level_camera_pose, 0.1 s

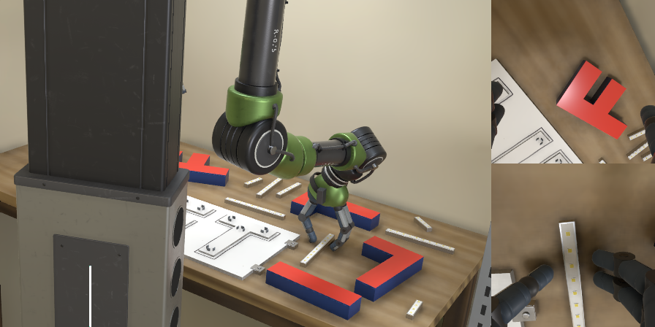R 232 778 1510, 4 100 -3, 87 -5 -48, 37, tips 0 -28 145, 12 26 146, -12 26 146. L -192 590 1898, 7 99 15, 94 -12 32, 126, tips 0 75 145, 12 -74 147, -12 -74 147. Base. Camera 796, 3 38 93, 100 -7 0
R558695627504600497587495452037t500500500i500500500m500500500 L452647725507599515594488532126t500500500i500500500m500500500 B500500500

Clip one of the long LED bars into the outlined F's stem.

R558694627505600497587495452037t500501500i500498500m500498500
